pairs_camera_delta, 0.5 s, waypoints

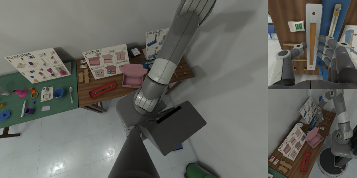R 268 -272 948, 0 36 93, -27 -90 35, 33, tips 0 -30 175, 30 27 178, 0 27 178, -30 27 178. Camera 913, 0 -36 -93

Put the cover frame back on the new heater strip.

position x=-36 y=-55 z=+33 rotation rx=-0.1 ry=-0.2 rz=+0.0 grip=-14 thumb thumb_x=+0 thumb_y=+11 thumb_z=-3 index index_x=+0 index_y=-5 index_z=-1 middle middle_x=+0 middle_y=-7 middle_z=-2 ring ring_x=+0 ring_y=-5 ring_z=-1
